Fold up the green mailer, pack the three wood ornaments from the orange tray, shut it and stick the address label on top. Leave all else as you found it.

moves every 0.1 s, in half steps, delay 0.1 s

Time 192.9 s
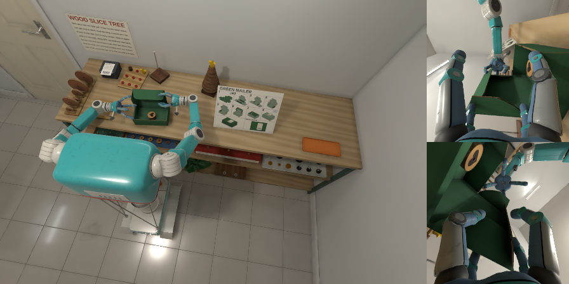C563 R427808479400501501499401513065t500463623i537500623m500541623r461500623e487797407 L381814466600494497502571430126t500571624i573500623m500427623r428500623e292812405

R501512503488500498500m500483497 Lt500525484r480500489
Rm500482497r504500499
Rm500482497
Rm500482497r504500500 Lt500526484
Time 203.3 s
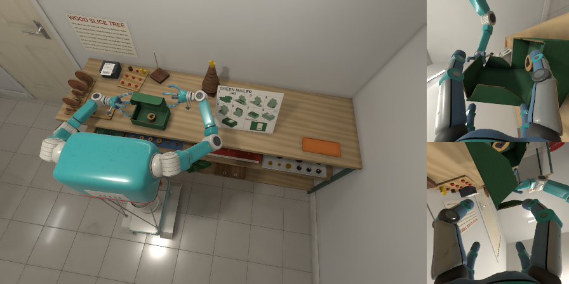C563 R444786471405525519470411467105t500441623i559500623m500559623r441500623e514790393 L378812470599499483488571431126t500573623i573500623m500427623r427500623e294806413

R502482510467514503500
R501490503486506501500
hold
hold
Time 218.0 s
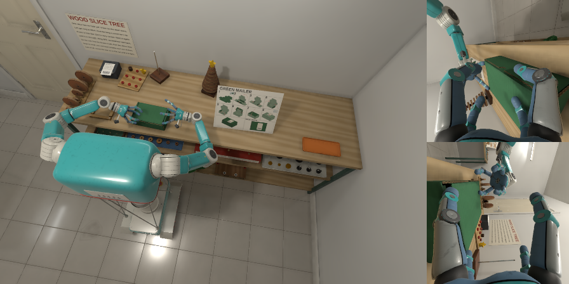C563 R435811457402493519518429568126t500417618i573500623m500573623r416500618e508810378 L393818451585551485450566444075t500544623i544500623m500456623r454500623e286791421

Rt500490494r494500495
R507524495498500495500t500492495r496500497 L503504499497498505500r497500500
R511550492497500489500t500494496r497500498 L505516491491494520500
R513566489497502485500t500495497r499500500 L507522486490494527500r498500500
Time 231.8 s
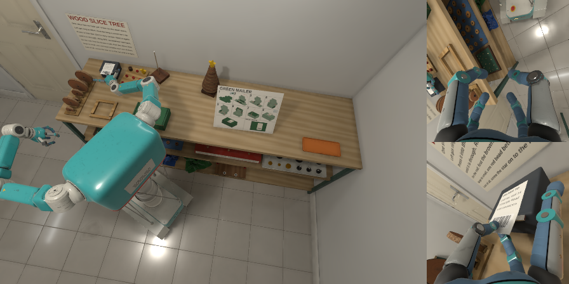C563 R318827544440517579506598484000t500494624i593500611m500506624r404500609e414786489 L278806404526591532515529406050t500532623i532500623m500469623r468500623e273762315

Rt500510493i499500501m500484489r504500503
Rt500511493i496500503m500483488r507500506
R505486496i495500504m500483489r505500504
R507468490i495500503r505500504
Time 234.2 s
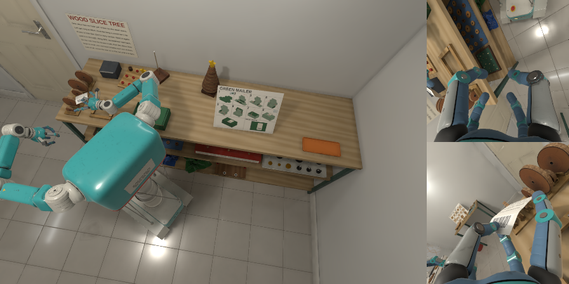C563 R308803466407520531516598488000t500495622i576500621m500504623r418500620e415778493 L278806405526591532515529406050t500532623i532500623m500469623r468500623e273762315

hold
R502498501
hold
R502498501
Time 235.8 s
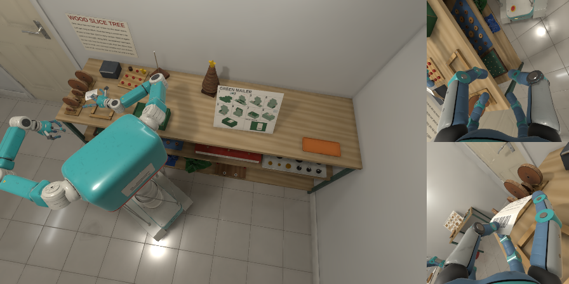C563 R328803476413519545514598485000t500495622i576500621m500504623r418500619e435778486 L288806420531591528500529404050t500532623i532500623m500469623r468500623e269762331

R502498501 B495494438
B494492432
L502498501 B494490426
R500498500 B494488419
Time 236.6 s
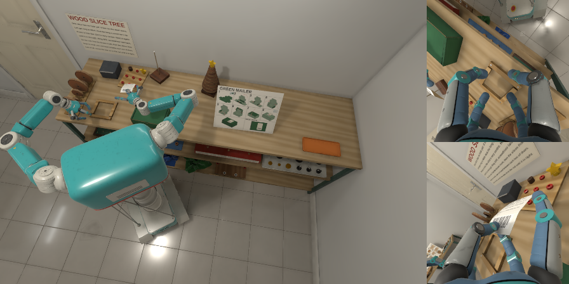C563 R380803488437519575508598481000t500495622i576500621m500504623r418500619e485777454 L322806452539591514463529412050t500532623i532500623m500469623r468500623e270762379

L500498500 B493475409
B493472411
B493469416
B494466423
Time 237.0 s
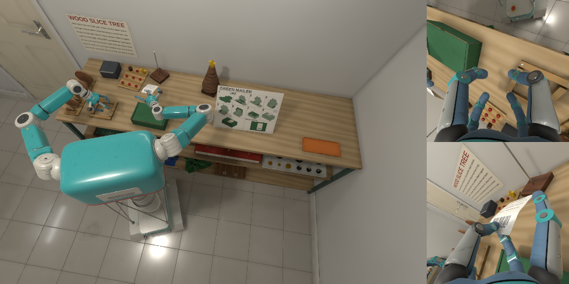C563 R417803485460519590502598480000t500495622i576500621m500504623r417500619e506777427 L351806466541591502440529425050t500532623i532500623m500469623r468500623e280762407

B493463429
B493461437
B493459441
R500498500 B493456447
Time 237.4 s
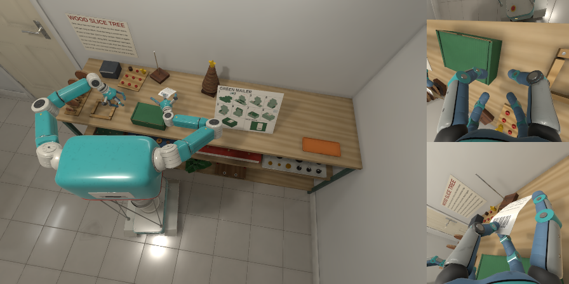C563 R439803479476519595499598480000t500495622i576500621m500504623r417500619e518777403 L370806472541591495429529436050t500532623i532500623m500469623r468500623e292762429

B493454458
B494452464
B494451471
L501496498 B495449487
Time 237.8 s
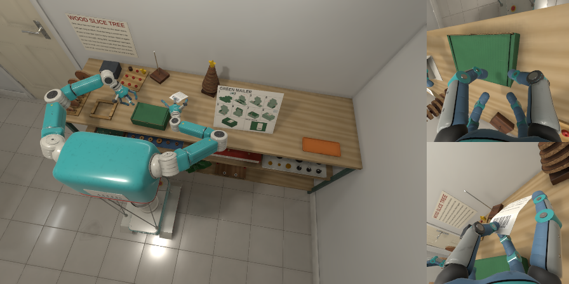C563 R453804473487520597496598480000t500495622i576500621m500504623r417500619e523777388 L384806474540591491421529445050t500532623i532500623m500469623r468500623e301762440

R495496502 B495448492
hold
R500496496
hold
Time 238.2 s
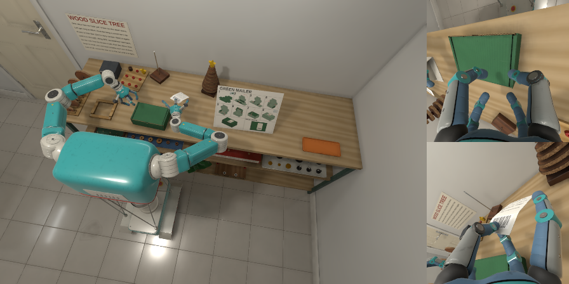C563 R452803473487519597496598480000t500495622i576500621m500504623r417500619e522777388 L383806473540591491422529445050t500532623i532500623m500469623r468500623e301762439

hold
hold
hold
L498498499
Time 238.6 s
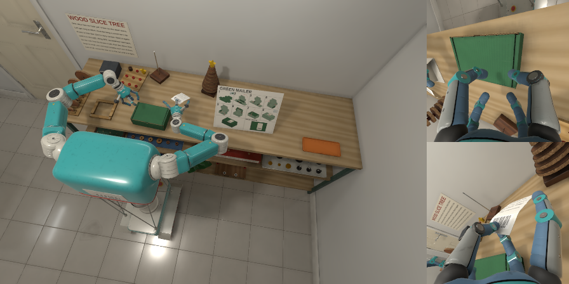C563 R454803472489519597496598480000t500495622i576500621m500504623r417500619e523777386 L385806473540591490421529446050t500532623i532500623m500469623r468500623e302762441

hold
hold
hold
R469500490500492500500 L496498498 B500500500
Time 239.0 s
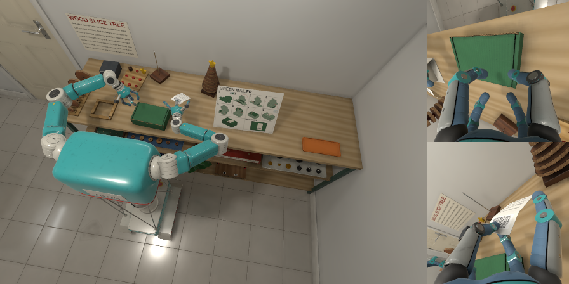C563 R454804472489520597496598480000t500495622i576500621m500504623r417500619e523777386 L385806473540591490421529446050t500532623i532500623m500469623r468500623e302762440

R438504481498484499500 L494496499500498500500
R428506478498482499500 L495496497
R424506478499480502500 L489496499
R425506479498480499500 L490496497502498501500
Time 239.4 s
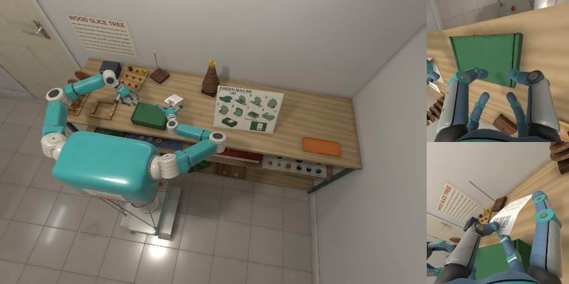C563 R439805467476520595498598479000t500495622i576500621m500504623r417500619e518781389 L384806473540591490421529446050t500532623i532500623m500469623r468500623e301762440

R427506479498482499500 L491498500
R427506479497482501500 L492498498500498500500
R428508478497480501500 L492498498500498500500
R428506478498480499500 L492496498500498500500
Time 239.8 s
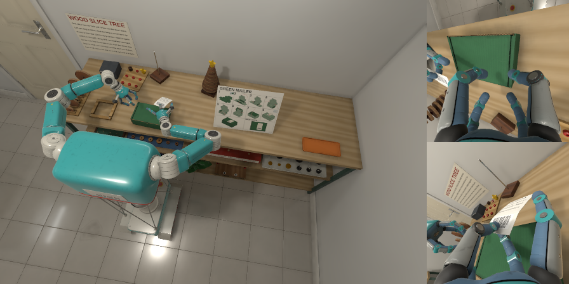C563 R421807462461522590502597477000t500495622i576500621m500504623r417500619e512784395 L382806473540591491422529444050t500532623i532500623m500469623r468500623e299762440

R427504479500482500500 L492496498500498500500
R427506479497482501500 L492498498
R432506480498482499500 L494498499500498500500
R459502487500488500500
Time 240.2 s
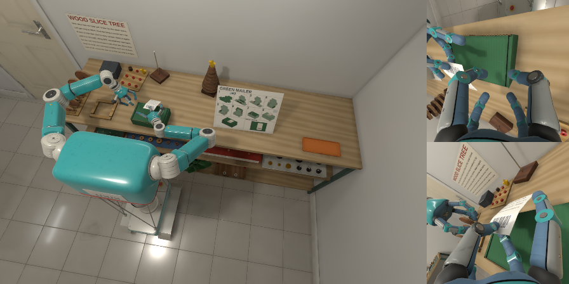C563 R406809458450523584505597477000t500495622i576500621m500504623r417500619e504787400 L380806473540591492423529443050t500532623i532500623m500469623r468500623e298762439

hold
R499498497
hold
R499500497498500499500 L506498497
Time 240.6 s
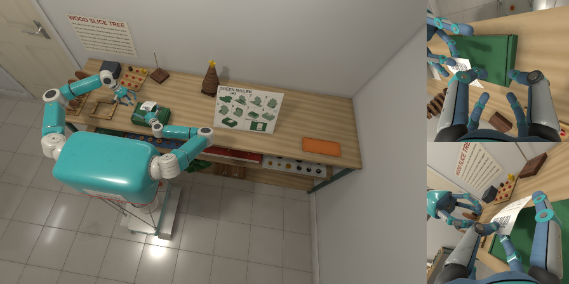C563 R405809458449523583505597477000t500495622i576500621m500504623r417500619e504787400 L380806473540591492423529443050t500532623i532500623m500469623r468500623e297762439

R501512494492500498500 L543502496503500499500
R500526491486500497500 L586506496507500499500
R499532488480500496500 L607510495507500499500
R498530487473500495500 L605512494507500499500
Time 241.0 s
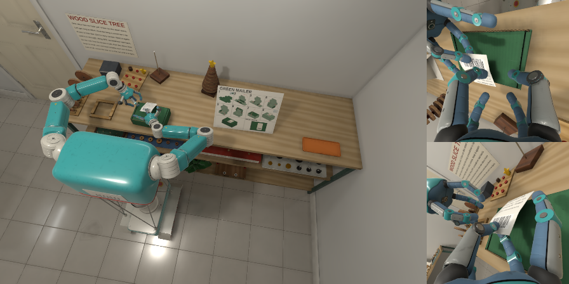C563 R405815456450532580507594467000t500495622i576500621m500504623r417500619e503786401 L396808473540591495423531444050t500532623i532500623m500469623r468500623e310763442

R495526488472500494500 L585518493
R497522489470500493500 L566526490503498499500
R498520492468500492500 L551536489e539512498
R498516495470500493500 L537542490503500499500e531518496
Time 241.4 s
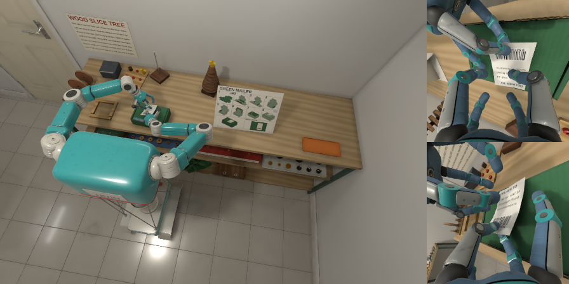C563 R405821454452552571512584447000t500495622i576500621m500504623r417500619e501780406 L411815471541591497423532444050t500532623i532500623m500469623r468500623e323766443

R498510495481500497500 L520540492e518522496
L510540494
L505538496
L505534496
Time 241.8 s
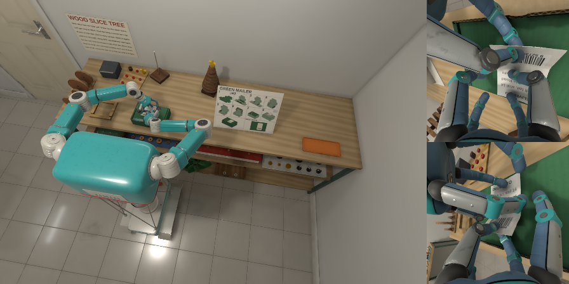C563 R405823454453558566515579441000t500495622i576500621m500504623r417500619e500777408 L414823470541591498423533445047t500529621i532500623m500469623r469500623e327770442

L504532497
Lt500505503
L501528498498500499500t500507503
Lt500508504r497500502
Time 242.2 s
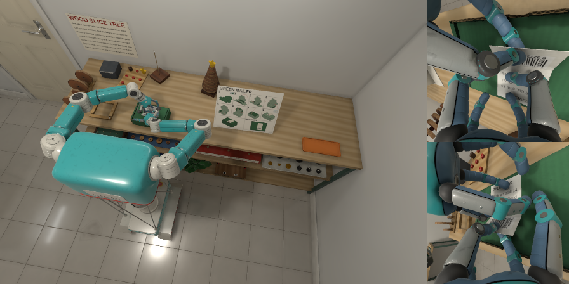C563 R405823453453558566515579441000t500495622i576500621m500504623r417500619e500777408 L415823470541591498423533445044t500526620i532500623m500469623r470500621e327771442

R499498497t500508495m500488492 Lt500510504
Rt500503499m500496498r499500500 Lt500511505r496500503
R499496497t500499500m500501500 Lt500512505
R500494496t500498500m500502500 Lt500513505r495500503
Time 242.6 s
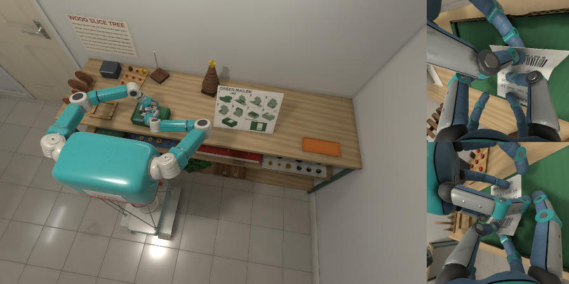C563 R405822453453559566515579440000t500494623i576500621m500507624r417500619e500777408 L414823471541591498423533445045t500526621i532500623m500469623r471500622e327771442

R497492496499500502500t500496500m500503500 Lt500514505
R497492496t500495500m500502499r501500501 Lt500515505r494500503
R498494495t500493500i509500495m500507498r494500496 Lt500517505
R499496493i514500492m500506497r492500494 Lt500518504r493500503
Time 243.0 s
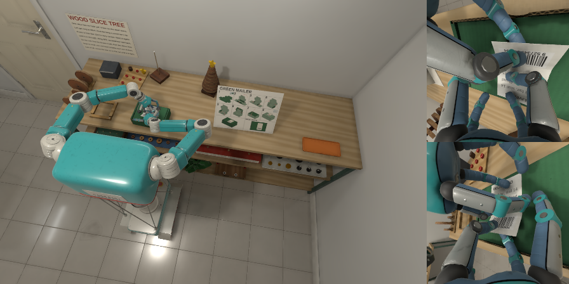C563 R404822453453559566514579440014t500488623i580500619m500515625r414500617e500776408 L414823471540591498424533445045t500527622i532500623m500469623r471500623e327770442

R500496491m500504496r494500496 Lt500519504
R499494488i512500492 L502530496t500520504r492500502
Ri508500494m500501497r492500493 Lt500520504r491500502
R499496486i506500495r493500494 Lt500521504
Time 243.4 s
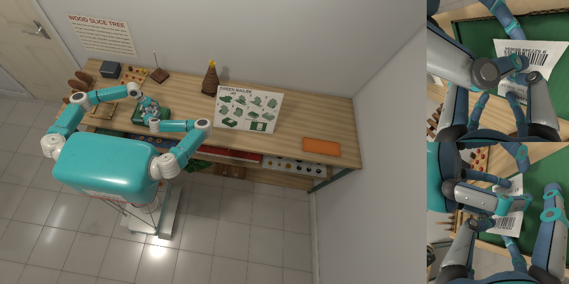C563 R404822453454559566514579440017t500486623i593500611m500516623r410500614e500777408 L415823470541591498424533444046t500528622i532500623m500469623r471500623e327770442

Rm500500498 Lt500522504r490500502
R499498486
R497498485m500499499 Lt500522504r489500502
R497498485r499500499 Lt500522504
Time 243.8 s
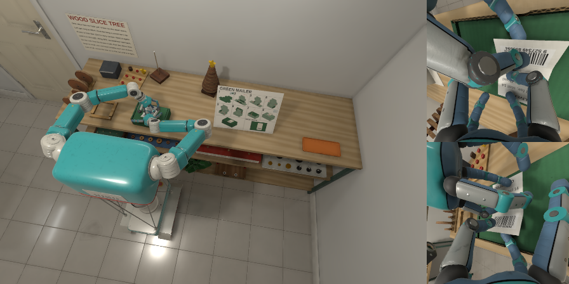C563 R404822452454558567514579440017t500486623i596500609m500516622r404500609e500777408 L415823471541591498424533445046t500528622i532500623m500469623r470500623e327770442

R497496485 Lt500523504r488500502
R496496486
R496496486m500499499 Lr488500502
Rm500500501 Lt500523503r488500502
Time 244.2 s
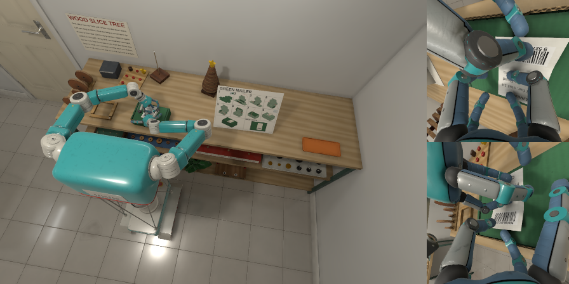C563 R404821449453559566514579440016t500486623i596500608m500515622r404500608e500777408 L415823471541591498424533445047t500529622i532500623m500469623r470500623e327770442

Lr488500502
hold
Lr487500502
hold
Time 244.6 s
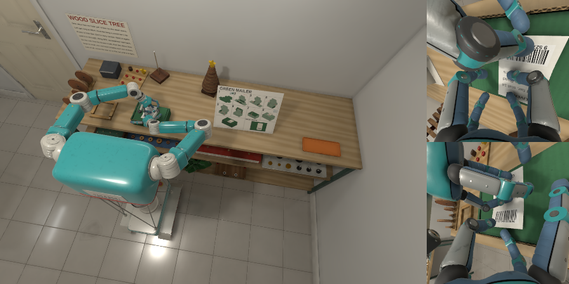C563 R404821449453558566514579440016t500486623i596500608m500515623r404500608e500777407 L415823471541591499424533445047t500529622i532500623m500469623r469500623e327770442

hold
R501500503
R500500504 Lr487500502
hold
hold
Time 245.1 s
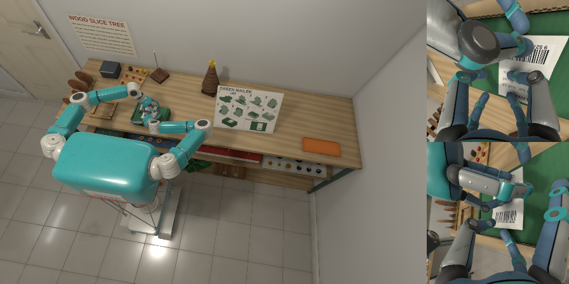C563 R404821450453558566514579440016t500486623i596500608m500515623r404500608e500777408 L415823471541591499424533445048t500529622i532500623m500469623r469500623e327770442

hold
R503496490 Lr486500501
R505492478 L496530495t500523503
R516490474 L497520494504500500500r486500502
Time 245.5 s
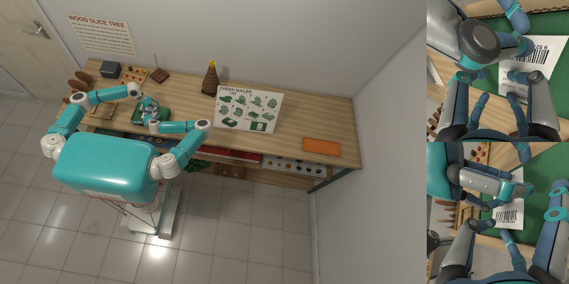C563 R404821448453558566514579440016t500486623i596500608m500515623r404500608e501777407 L415823471541591498424533445048t500530622i532500623m500469623r468500623e327770442

R527484476502500501500 L496508491510500498500
R538478475504500500500 L492498485514500496500r490500502
R547472475 L490490476514500496500t500511502i499500500m500501500r497500500
R556466480504500502500 L489492465508500498500t500493499i491500498m500509498r515500497
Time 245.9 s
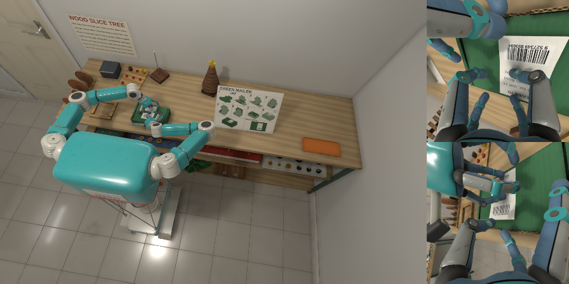C563 R411817443453557567514580442016t500486623i596500608m500515623r404500608e509774402 L415821469542591506424539448056t500538624i532500623m500469623r457500625e323769442

R564460486505500503500 L491498457t500477494i478500492m500522492r531500491
R564458491506500501500 L491502461t500468487i468500483m500532483r540500482
R556458493504500500500 L492508468501500498500t500502500i509500502m500491502r497500501
R549462497504500500500 L494516481r484500506
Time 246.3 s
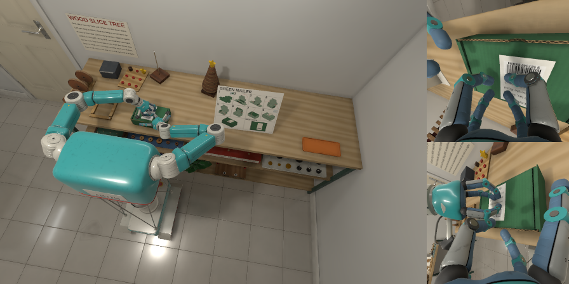C563 R424809440452554569513582444016t500486623i596500608m500515623r404500608e521765392 L413822461543590508424540449009t500514616i508500613m500492613r489500614e319771442

R544464498506500501500 L498522492t500516506e501506498
R538464500506500501500 L500522496i510500503
R534468500505500503500 L500528496500500500500t500509503m500496501
R521482502 L502528496t500511505
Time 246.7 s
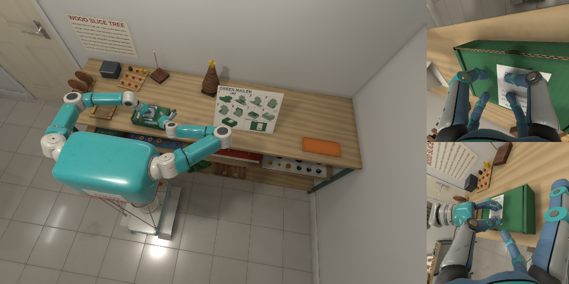C563 R433801440452551571512584448016t500486623i596500608m500515623r404500608e528757384 L412824460543590509424541449041t500523619i531500623m500469623r470500622e318771442

R508496502500500500500 Lt500514505r498500501
Lt500516506
Lt500518507r497500502
Lt500520507
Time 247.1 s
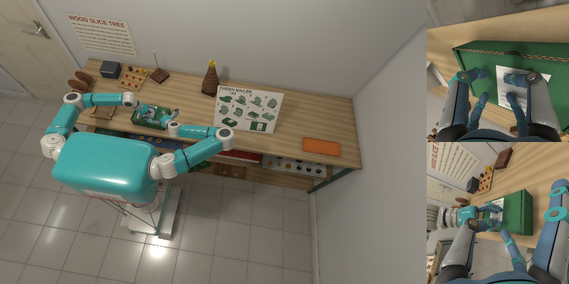C563 R435800440452550572512585448016t500486623i596500608m500515623r404500608e529757383 L412824460543590509424541450041t500523619i531500623m500469623r470500622e318771442

Lt500522507
Rt500494500m500505500 L504524497t500527506i504500500m500496500r493500501
Rt500486500m500513500 L504508497t500539503i512500500m500488500r482500501
Rt500479500m500521500 L501490498t500547500i515500500m500485500r476500500
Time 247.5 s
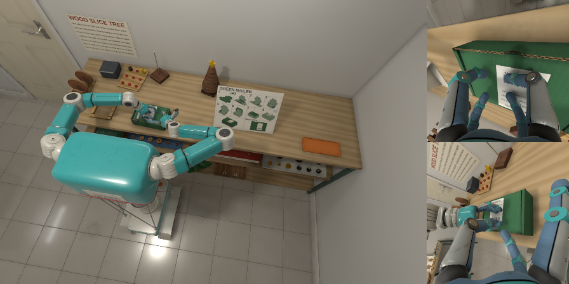C563 R435800440452550572512585448022t500483623i596500608m500517623r404500608e529757383 L412824460543590509424541449044t500524620i533500623m500467623r467500623e319771442

Rt500475500m500526500 L493468496497500501500t500547498r485500499
R498496499t500481500m500521500 L480454499t500539495m500494500r496500499
R504492502 L466444505498500499500t500510498r503500500
R510488503502500501500 L450440510496500500500t500482503r503500500
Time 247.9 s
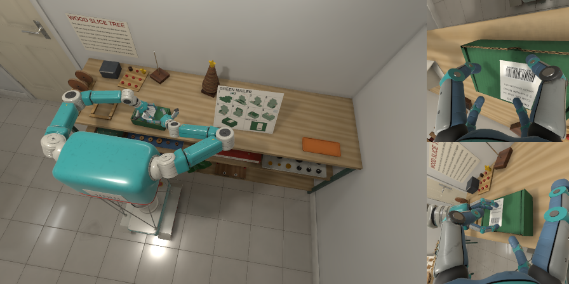C563 R435800441452551571512585448076t500455623i596500608m500544623r404500608e529756383 L409814460542590507424540449105t500572619i546500623m500454623r451500623e315766443

R512486502504500500500 L435442511493500501500t500476504
R514486503 L428446512493500501500t500482502
R513486505502500501500 L425448513493500501500t500491500
R512486507502500501500 L425448513492500502500
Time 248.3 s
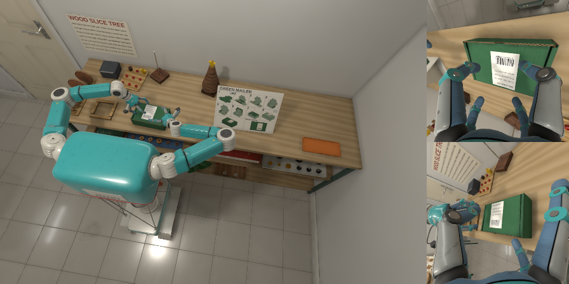C563 R438797442452549573512586450079t500454623i596500608m500546623r404500608e531753380 L394803463542591503424537446081t500548623i547500623m500454623r453500623e302760441

R513486505502500501500 L428448512492502502500
R513486505502500501500 L433450512494502503500e454468485
L458468507496500503500
R503496499503500499500
